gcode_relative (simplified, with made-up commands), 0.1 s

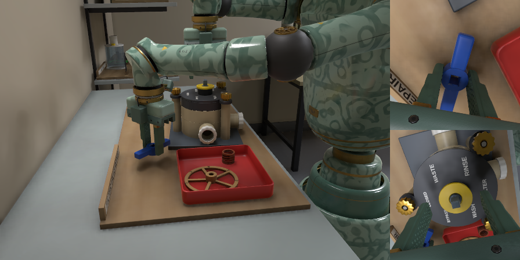R 490 0 191, 0 0 -100, -100 9 0, 65. L 642 166 54, 0 -2 -100, -70 71 -1, 31. Base. Camera 621 858 372, -11 -92 -37, -99 12 -2

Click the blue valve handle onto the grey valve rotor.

T1 G91 G1 X-2.0 Y-19.1 Z5.1
T2 G91 G1 X-5.6 Y-6.2 Z20.0 A0.1 B0.1 C1.4 S0.1
